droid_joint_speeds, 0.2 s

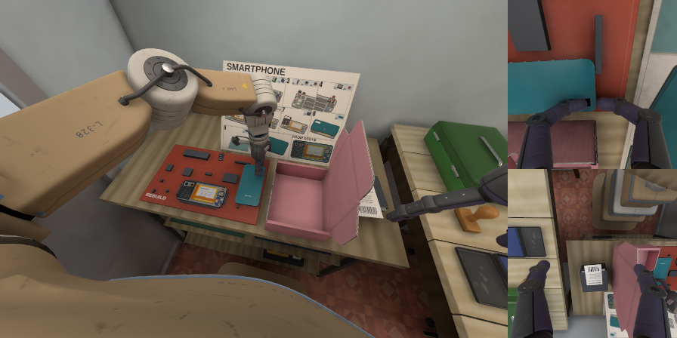R joints 147 39 -107 138 -70 43 100, 254 -240 276, 0 0 -100, 0 100 0, 126, tips 0 -74 146, 0 74 147. L joints 92 -7 -125 48 -59 25 -25, 483 91 13, 0 -8 -100, 100 5 -1, 13, tips 0 15 130, 0 -15 131. Torso joints 484. Base. Camera 94 17 544, 57 15 -80, 25 -97 0

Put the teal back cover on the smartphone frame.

[0.00, 0.00, 0.00, 0.00, 0.00, 0.00, 0.00, 0.00, 0.000, 0.000, 0.000, 0.000, 0.000, 0.000, 0.00, 0.00, 0.00, 0.00, 0.00, 0.00, 0.00, 0.90, 0.000, 0.000, 0.000, 0.000, 0.000, 0.000, 0.000, 0.000, 0.000, 0.00]
